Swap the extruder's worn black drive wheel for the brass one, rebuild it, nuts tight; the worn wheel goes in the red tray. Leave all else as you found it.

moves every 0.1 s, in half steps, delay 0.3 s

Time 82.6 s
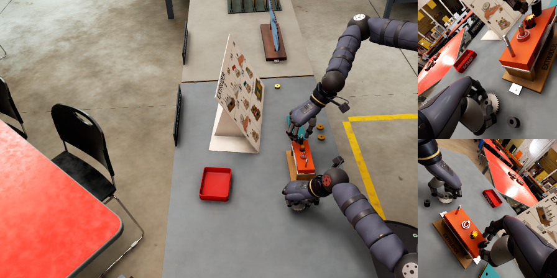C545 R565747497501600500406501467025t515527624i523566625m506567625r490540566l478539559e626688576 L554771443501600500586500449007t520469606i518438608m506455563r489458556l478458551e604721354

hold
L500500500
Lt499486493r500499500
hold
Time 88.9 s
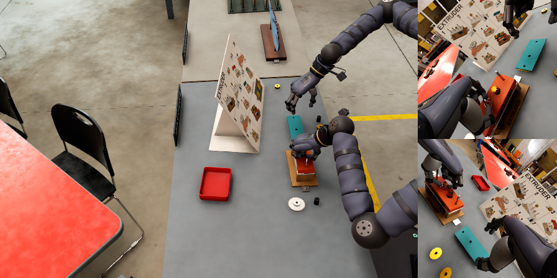C545 R571743534500600500406500466063t515508624i524586626m507586625r490540566l479539559e655681592 L564753479500600500586500449007t518469608i518439609m507455563r490459557l478459551e589727388

Lt503474481r500499499
hold
R504500500
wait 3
L502496500t502485492i503514492
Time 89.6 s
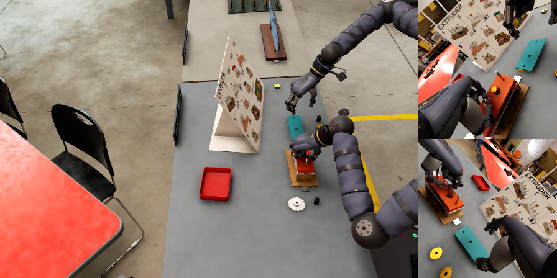C545 R571744534500600500406500466063t515508624i524586626m507586625r490540566l479539559e655681592 L564753479500600500586500449007t517468608i518439609m507455563r490458556l478459551e589727388

L502500500500498500500t500500499i500501500
Lt500502500i500499500
L502502500t500503500i499497500
L500512500498502500500t500505501i499496499
L500518500t500505499i499493499m500501503r500501502l500501501
L502512498i500495499m500501506r500503503l500501504
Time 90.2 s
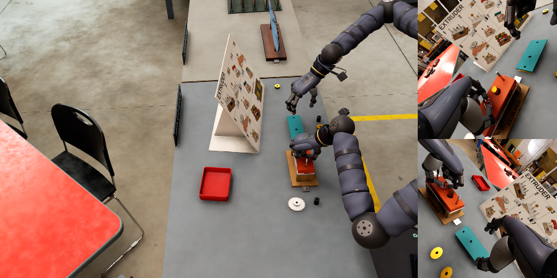C545 R571743534500600500406500466063t515508624i524586626m507586625r490540566l479539559e655681592 L564753479500600500587500450008t517469608i518438609m507455563r490458556l478459551e589727388

L502506498i500498500r500502506l500501503
Lm500500506l501501506
Lm500500506r500500503l501501504
Lt500495499i500504500r500500505l501501504
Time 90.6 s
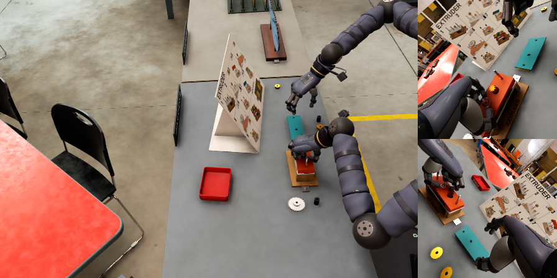C545 R571744534500600500406500466063t515508624i524586626m507586625r490540566l479539559e655681592 L564755479500600500586500449015t517474607i517432608m507456567r490460558l478460554e590728388

Li500505500
Lt500495500
Li500504500
Lt500503500i501504501
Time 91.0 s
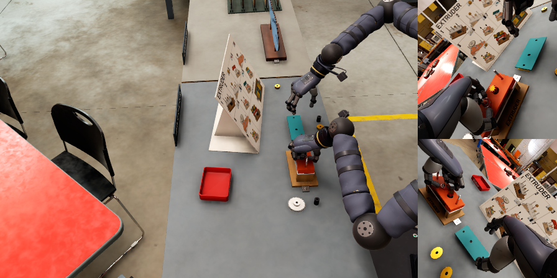C545 R571744534500600500406500466063t515508624i524586626m507586625r490540566l479539559e655681592 L564755479500600500586500449012t517473606i517434607m507457574r490460565l479461559e590728388

Lt500500499i500502499
Lt500493496i501507496m500500498r500499498l500499498
Lt501486494i502512493m500500497r500500497l500500497
L502498500t502485494i503514493m500500497
L502488500t502485493i503515493m500500497r500500497l501500498
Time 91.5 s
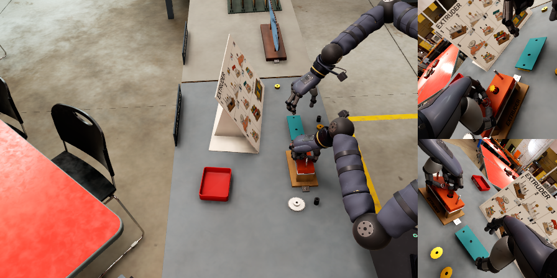C545 R571744534500600500406500466063t515508624i524586626m507586625r490540566l479539559e655681592 L564755479500600500586500449010t517472606i518438608m507457574r490460566l479461559e590728388

L502476500m500500497r500500497l501499498
L500466502t502485493i501516492m500500497r500500497l501499498e486484502
L500458502i500516490m500500497r500500497l500500498
L502456500
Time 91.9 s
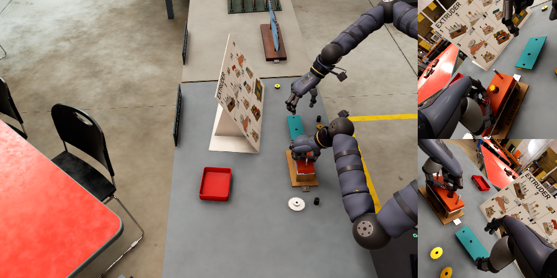C545 R571744534500600500406500466063t515508624i524586626m507586625r490540566l479539559e655681592 L564755478500600499586499450006t518468606i520439607m507456570r490460563l479461556e590728388

R502498496 L502456498t502485491m500500497r500499497l500500498
R500490480500504500500 L500450484
R495482460500508502500 L500456466
R490472433500514502500 L499472434t501485492i503515491m500499498r499499499l500499499
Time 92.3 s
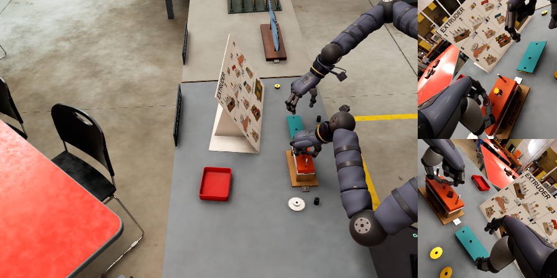C545 R571744534500600500406500466063t515508624i524586626m507586625r490540566l479539559e655681592 L564749479500600499586499449006t518468607i518439608m507456567r491460560l479460554e587725389

R488466409500518500500e424502470 L497492406
R486466397500518500500e409498458 L498510394
R486470393500518500500 L500522395i501516491r500499499l500499499
R486478395500520500500 L501538405
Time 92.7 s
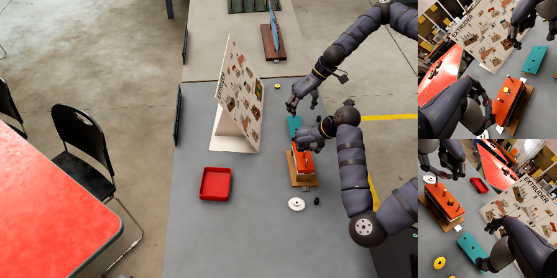C545 R570740526500600500404499472063t515508624i524586626m507586625r490540566l479539559e649681590 L564739471500600500586500449005t518468606i519439607m507456564r490459557l479460552e586722383

R486486395500522500500 L500554413
R486498395500522500500e404508412 L499564420e562464408
R487510403500518500500 L499568422
R493540436500512500500 L499572422
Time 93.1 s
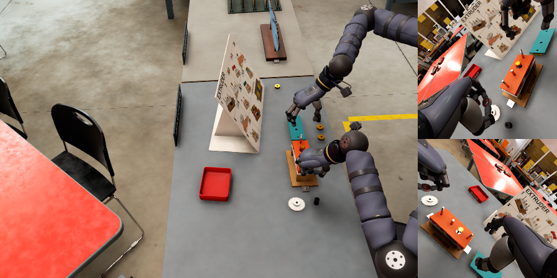C545 R567734503500600500401500486063t515508624i524586626m507586625r490540566l479539559e628682579 L564744449500600500586500449006t517468606i518439608m507455563r490458556l478458551e597718359

R499566472 L500570430
R500570496 L499566458
R500564504e506530495 L500558484
R500550502 L501546494
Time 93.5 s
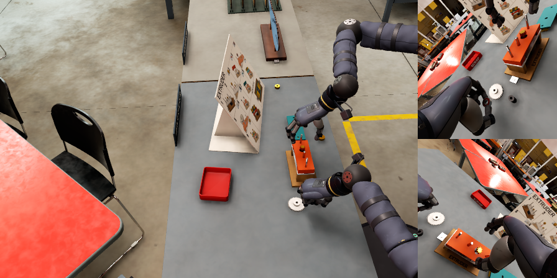C545 R564737483500600500400500499063t516508624i524586626m507586625r490540566l479539559e612686562 L563759431500600500586500449006t518468606i518439608m507455563r490458556l478458551e610710342

R500536500 L500532496
R500518500 L500516500
L502504502
R500500502
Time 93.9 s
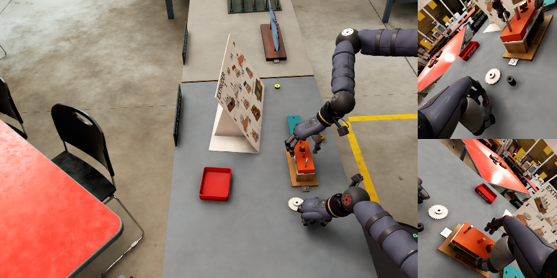C545 R564751483500600500400500500063t516508624i524586626m507586625r490540566l479539559e613693560 L563772425500600500586500449006t518468606i518439608m507455563r490458556l478458551e615709339

hold
hold
hold
hold
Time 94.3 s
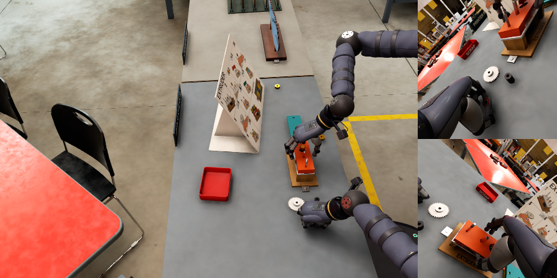C545 R564753483500600500400500500063t516508624i524586626m507586625r490540566l479539559e613695560 L563774425500600500586500449006t518468606i518439608m507455563r490458556l478458551e615710339

R498498500
hold
hold
hold
Rt499506500i499495500m500495500 Lt501493497i502509496
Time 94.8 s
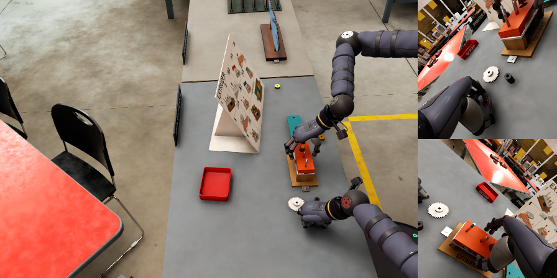C545 R564753483500600500400500500063t516508624i524586626m507586625r490540566l479539559e613695560 L563774425500600500586500449006t518468606i518439608m507455563r490458556l478458551e615710339

R500502500 Lt500501500i500501500
Rt500506500m500495500 Lt500502500i500499500
Rt500505500i500495500m500495500 Lt500503500i500498500
Rt500499500i500495500m500495500 Lt500503501i500497500
Ri500495500m500495500 Lt499506500i499493500m500501503r500501502l500501501
Rt501514499i500494499m499495499r500500499l500500499 Lt499506500i499492500m500500506r500503503l501503503
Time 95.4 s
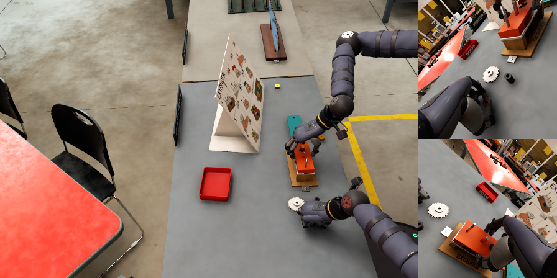C545 R564753482500600500400500500054t515513624i523581626m507581625r490540566l479539559e613695560 L564774425500600500586500449008t518470607i518438608m507455563r490458556l478458551e615710339

Rt502532494i499489498m499489497r500500497l501500498 Lt499505500i498493500m500500506r500501506l500502505
Rt504543487i498483496m499484494l501500497 Lt499500500i499495500m500500506r500501504l500501503
R500496500t504540488i498481496m500483494r500500497 Lt500498500i499497500m500501505r500501503l500500502
R498486500t504541488i498479496m500480494r500500497l501501497 Lm500501504r500500502l501500502
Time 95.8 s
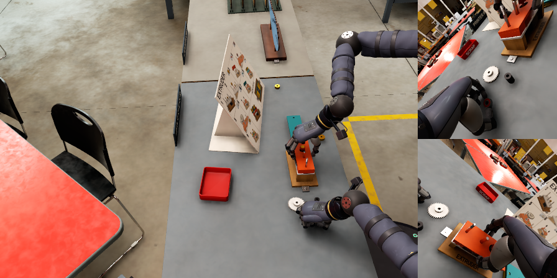C545 R564753482500600500400500500051t515512624i524577626m506577625r490540566l478539559e613695560 L563774425500600500586500449016t517476607i518432607m507456566r490459558l478460552e615710339

R498474500i499478495r500500497 Li500500501r500500502
R500468500t504541487r500500497l500500498 Lt500498499i500501500r500499503l500500503
R500466500i499480495r500500497l500500498 Lt501491497i501508497m500500499r500499501l500500501
R500464500 L500498500t502484494i503515494m500500497r500499498l500499498
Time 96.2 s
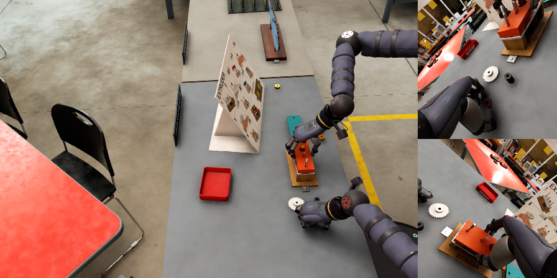C545 R564752482500600500400500500048t515515624i523578625m507578625r490540562l479539556e613694560 L563774425500600500586500449018t517475607i517428607m507457573r490461563l478461556e615710339

R500464500e494476501 L500494500t502483493i503516493r500500497l501499497
R500464500i498480496r500501498l500501499e494474501 L500486500t501490496i502509497m500500497r500500497
R500464500 L500472502t500494498i500505499m500500497r500500497l501499498
R500464500 L505444506500496500500t499500500i500501501m500500497l500500498
